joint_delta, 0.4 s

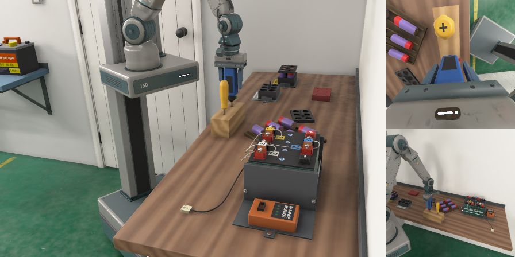R joints -31 30 -13 121 13 31 69, 459 149 155, 0 0 -100, -87 -50 0, 60. Torso joints 597. Base. Camera 1495 -758 583, -75 52 -40, 59 80 -6

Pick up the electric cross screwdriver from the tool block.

R500500500500500498500472 B500500500
